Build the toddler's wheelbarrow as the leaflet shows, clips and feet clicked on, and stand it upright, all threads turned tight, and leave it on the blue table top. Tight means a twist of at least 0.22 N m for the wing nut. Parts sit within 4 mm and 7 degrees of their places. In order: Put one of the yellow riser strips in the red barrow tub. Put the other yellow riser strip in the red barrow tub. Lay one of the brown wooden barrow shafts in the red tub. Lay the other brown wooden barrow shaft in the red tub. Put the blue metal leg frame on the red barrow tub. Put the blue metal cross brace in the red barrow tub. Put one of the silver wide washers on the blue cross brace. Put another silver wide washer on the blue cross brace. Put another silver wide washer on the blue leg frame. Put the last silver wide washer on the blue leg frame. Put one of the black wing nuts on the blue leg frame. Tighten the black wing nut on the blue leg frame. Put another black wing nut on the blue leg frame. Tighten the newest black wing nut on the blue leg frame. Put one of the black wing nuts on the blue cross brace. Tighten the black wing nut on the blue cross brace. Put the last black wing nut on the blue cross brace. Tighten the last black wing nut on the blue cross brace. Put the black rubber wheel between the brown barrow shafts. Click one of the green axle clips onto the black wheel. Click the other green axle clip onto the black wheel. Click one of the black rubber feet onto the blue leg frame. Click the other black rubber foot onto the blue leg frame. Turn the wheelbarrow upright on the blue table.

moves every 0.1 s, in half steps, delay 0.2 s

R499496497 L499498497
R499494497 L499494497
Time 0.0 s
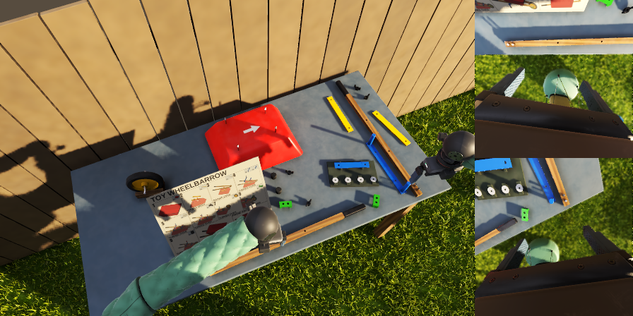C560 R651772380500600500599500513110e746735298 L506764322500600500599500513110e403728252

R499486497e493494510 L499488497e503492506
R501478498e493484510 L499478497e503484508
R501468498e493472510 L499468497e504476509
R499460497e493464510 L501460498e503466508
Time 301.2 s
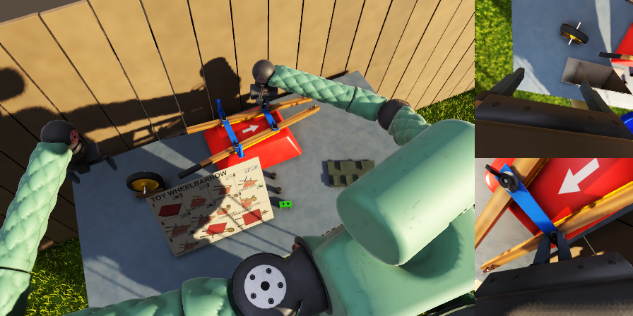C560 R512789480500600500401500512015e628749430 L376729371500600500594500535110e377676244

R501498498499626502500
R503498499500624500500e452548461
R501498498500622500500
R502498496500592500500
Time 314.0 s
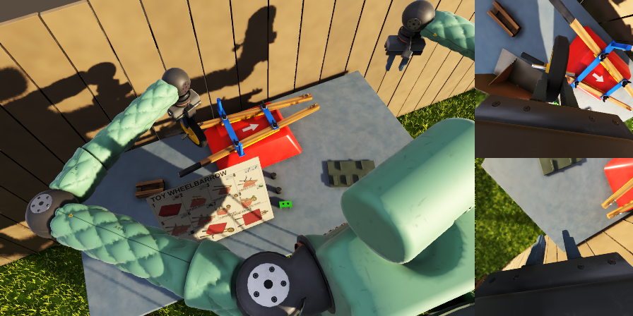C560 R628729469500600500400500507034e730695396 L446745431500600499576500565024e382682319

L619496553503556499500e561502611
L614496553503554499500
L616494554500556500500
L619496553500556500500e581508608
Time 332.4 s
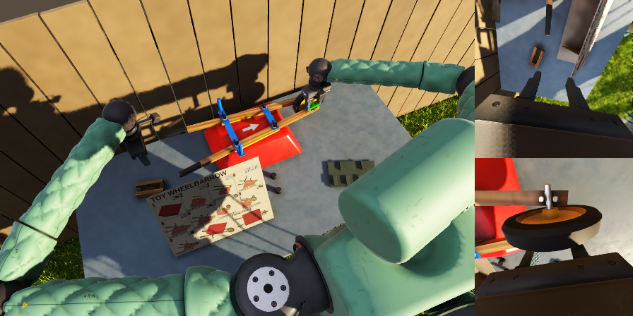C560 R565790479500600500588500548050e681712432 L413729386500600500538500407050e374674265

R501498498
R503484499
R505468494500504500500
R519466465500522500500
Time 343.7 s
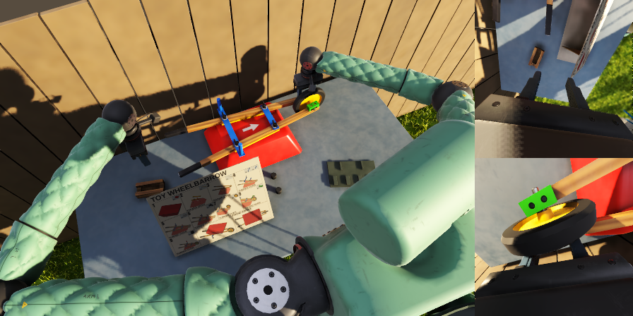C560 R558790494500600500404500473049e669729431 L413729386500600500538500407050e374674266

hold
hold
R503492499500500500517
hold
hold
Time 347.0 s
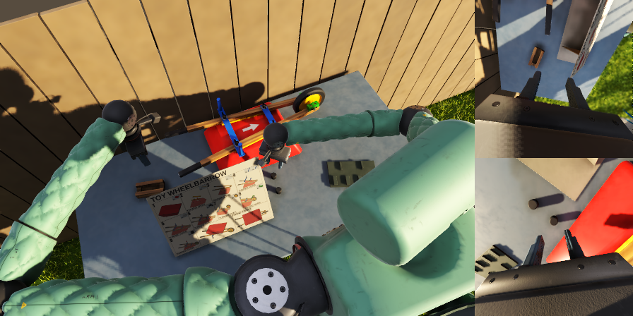C560 R520803413500600500408500540041e646753424 L413729386500600500538500407050e374674266

R500522500
hold
R503498499
hold
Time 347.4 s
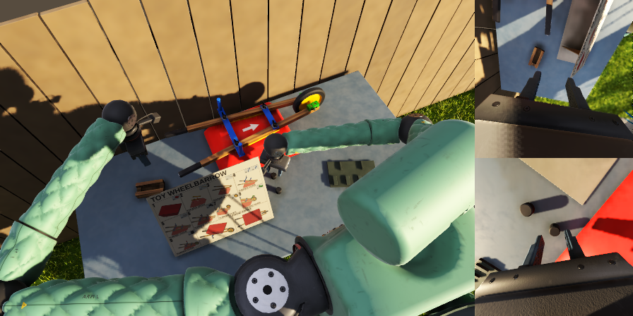C560 R520815413500600500408500540041e647757421 L413729386500600500538500407050e374674266

R503500499
R503510499
R503524499e489504499
R502532501
R502532501
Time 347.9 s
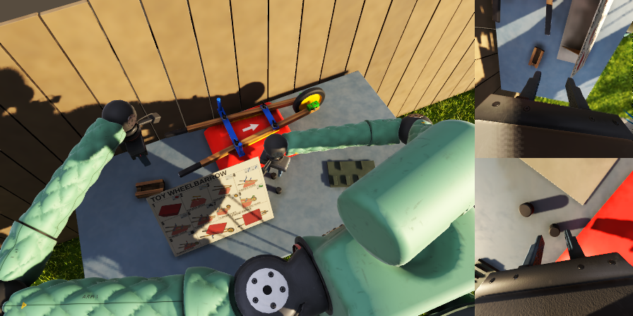C560 R520816413500600500408500540041e647758421 L413729386500600500538500407050e374674266

R501528498
R503522499
R503510499
R503502499
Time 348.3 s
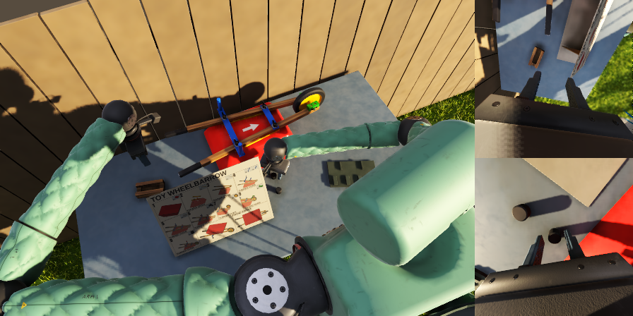C560 R520823413500600500408500540041e646759419 L413729386500600500538500407050e374674266

hold
R503498499500500500479
hold
hold
hold
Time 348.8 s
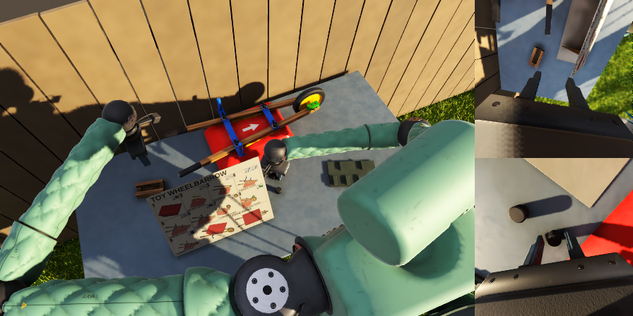C560 R520825413500600500408500540041e646760419 L413729386500600500538500407050e374674266

hold
hold
R501480498
R501458498
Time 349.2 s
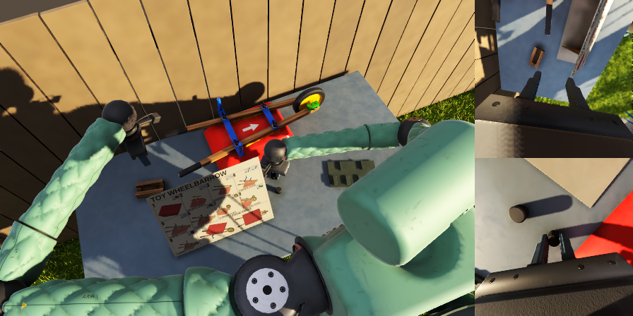C560 R520825413500600500408500540022e646760419 L413729386500600500538500407050e374674266

R500422500
R502394501
R499374502e486456535
R498370504500498500500
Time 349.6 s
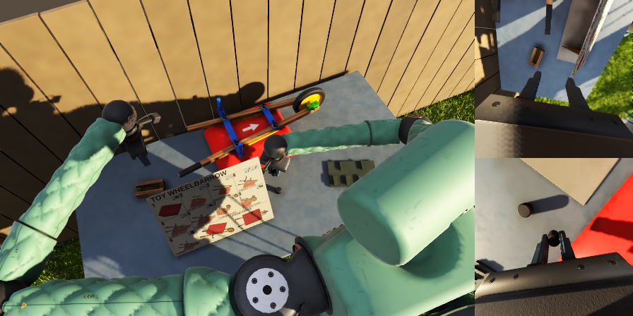C560 R520814413499600500408499540022e647758421 L413729386500600500538500407050e374674266

R491370509500494500500
R484370518500492500500
R468384535498484499500
R451404554498476499500
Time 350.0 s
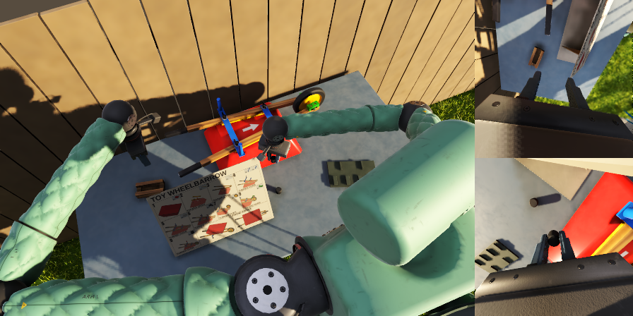C560 R519787415499600500407499538022e644748428 L413729386500600500538500407050e374674266

R432428568500464500500
R418448570500454500500
R411452544500442500500
R416448510502434501500e406440528
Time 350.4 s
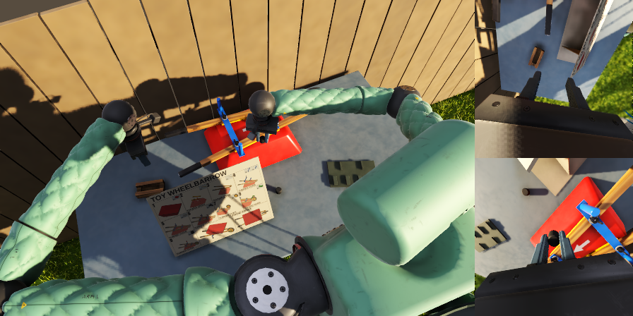C560 R507769427500600500402500518022e633737436 L413729386500600500538500407050e374674266

R433450469502434501500e423422530
R451458447502442501500e436430523
R478490457502464501500
R495518479
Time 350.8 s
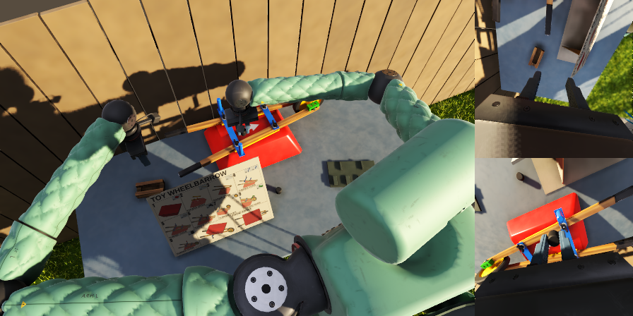C560 R490759427501600500404501472022e615723442 L413729386500600500538500407050e374674266

R504520497
R504508502
hold
hold
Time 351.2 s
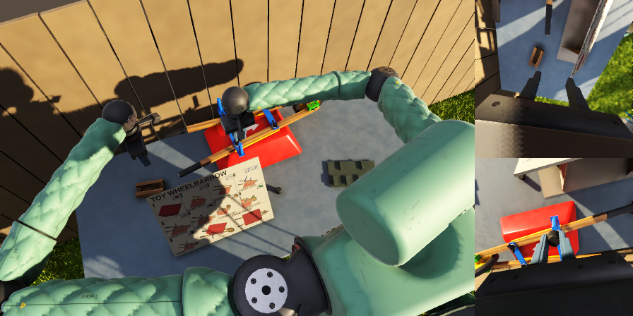C560 R488761423500600500408500462022e612720443 L413729386500600500538500407050e374674266

hold
hold
hold
hold
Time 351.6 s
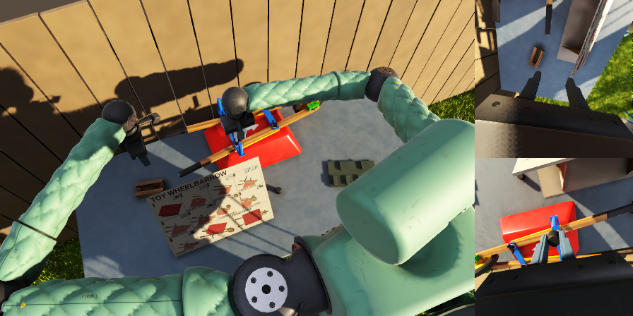C560 R488762423500600500408500462022e612720443 L413729386500600500538500407050e374674266

hold
R504496500
hold
hold
hold
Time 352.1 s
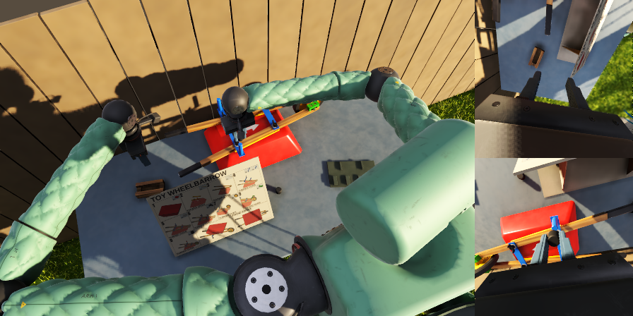C560 R488762423500600500407500462022e612720443 L413729386500600500538500407050e374674266

R501512498
R500526500
R500534500
R500534500
R501530498
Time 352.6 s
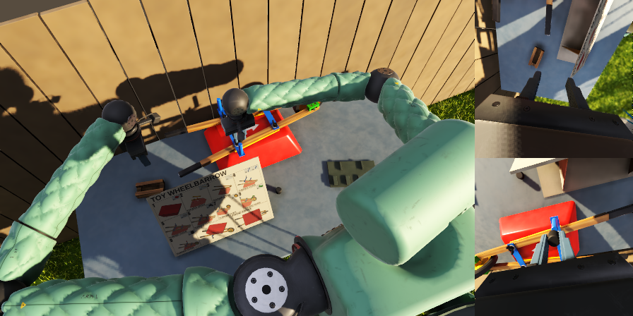C560 R488764423500600501407500462022e612722443 L413729386500600500538500407050e374674266

R503522499
R503516499
R503512499
R503510499
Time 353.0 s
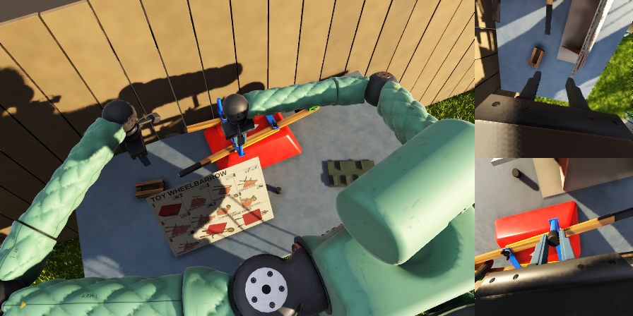C560 R487771423500600500407500462022e612725441 L413729386500600500538500407050e374674266

hold
L503496499
R504496497500500500490
hold
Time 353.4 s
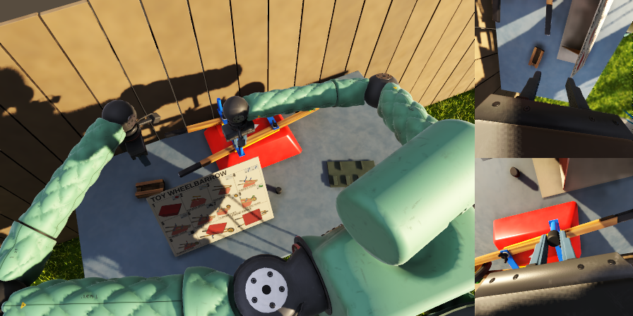C560 R487774423500600500408500462023e612726441 L413729386500600500538500407050e374674266

R503498499
R503498499
hold
hold
hold
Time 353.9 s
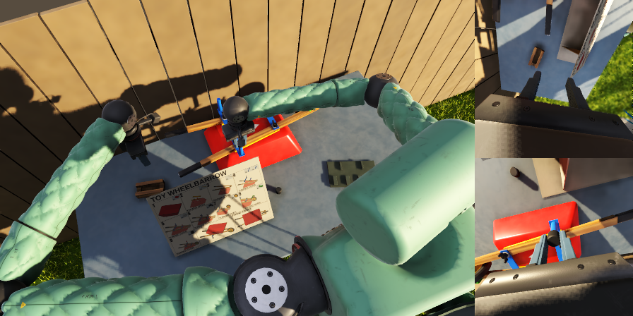C560 R487774423500600500408500462024e613726441 L413729386500600500538500407050e374674266

hold
hold
R502496496
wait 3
R503504499
R503512499
R503518499
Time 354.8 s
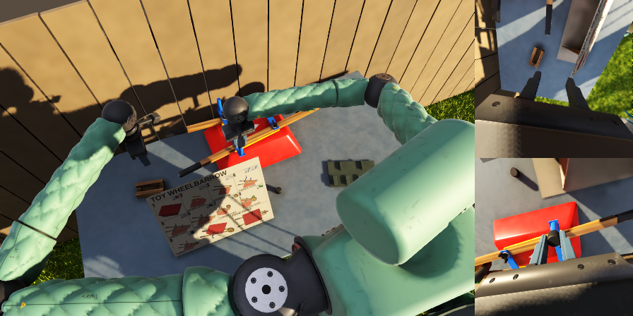C560 R487774423500600500408500462024e612726441 L413729386500600500538500407050e374674266

R503520499
R503520499
R503526499
R503528499
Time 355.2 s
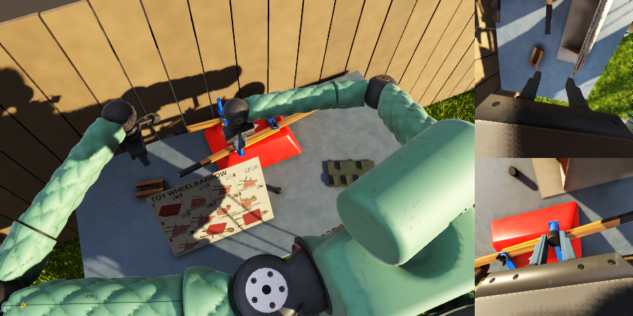C560 R487776423500600500408500462024e612727441 L413729386500600500538500407050e374674266

R503526499
R504514497
R504500497
R504494497
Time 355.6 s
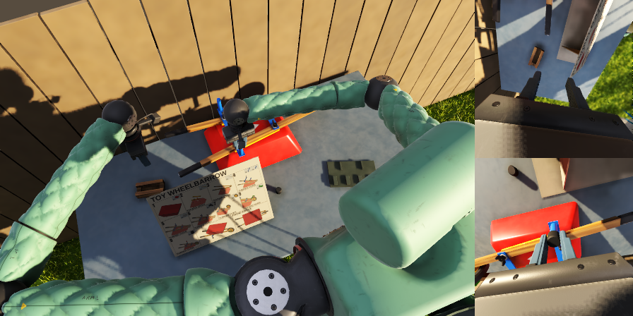C560 R487777423500600501408500462024e612727440 L413729386500600500538500407050e374674266

R504488497
hold
hold
hold
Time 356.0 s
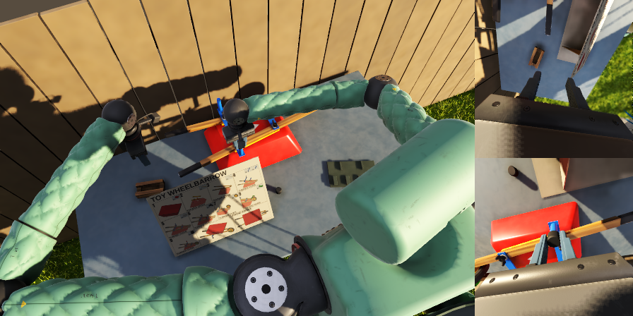C560 R487777423500600500408500462023e613727441 L413729386500600500538500407050e374674266

hold
R501490498500500500518
hold
hold
hold
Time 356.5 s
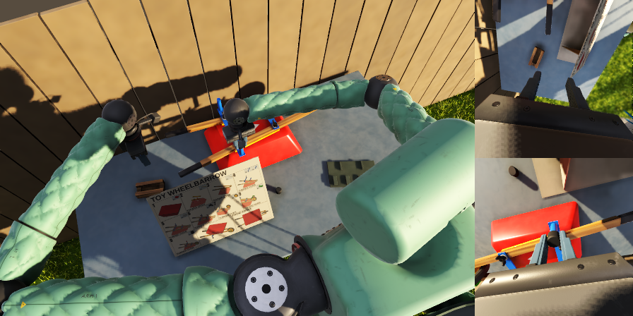C560 R488776423500600500408500462023e613727441 L413729386500600500538500407050e374674266

hold
R503488499
R503472499
R503450515
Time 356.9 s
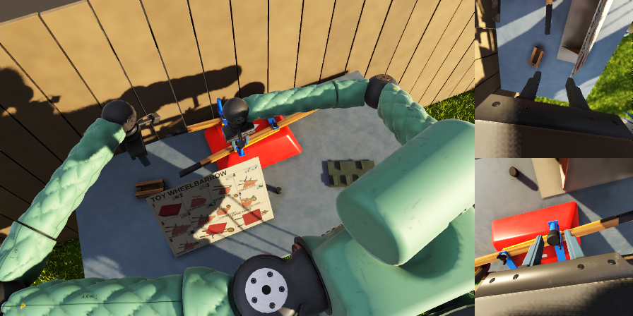C560 R487775423500600500408500462041e612727441 L413729386500600500538500407050e374674266

R504434536
R522442552
R550470560500502500500
R575494521
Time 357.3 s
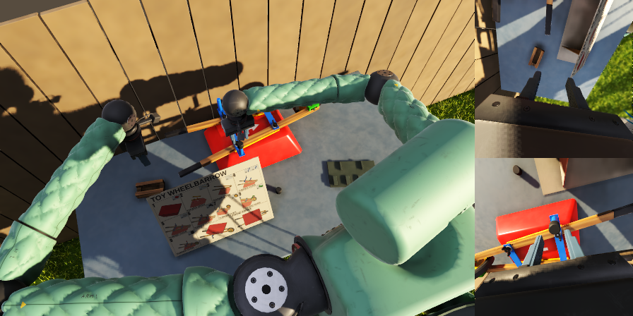C560 R487766427500600500408500462041e612722443 L413729386500600500538500407050e374674266

R587498460
R587496412
R581498393500502500500
R574498390
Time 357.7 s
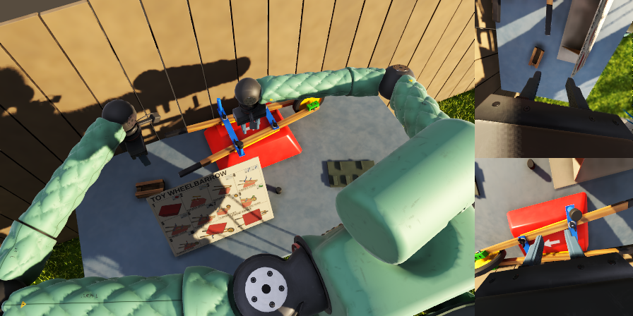C560 R500763431500600500407500463041e626720444 L413729386500600500538500407050e374674266

R570500388
R565520398
R556552412
R540586437e524548476
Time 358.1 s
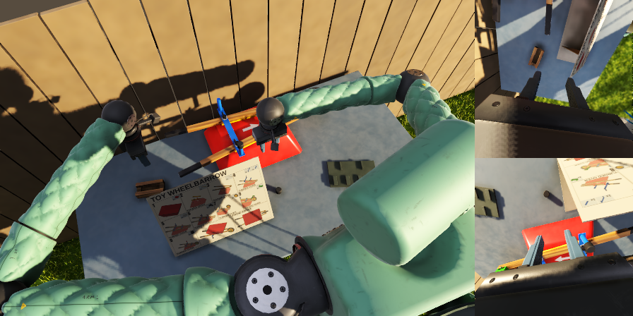C560 R516763409499600501407500464041e637724441 L413729386500600500538500407050e374674266

R519610469e516552474
R505624491e510554472
R501626498e509554471
R504624497e506550471
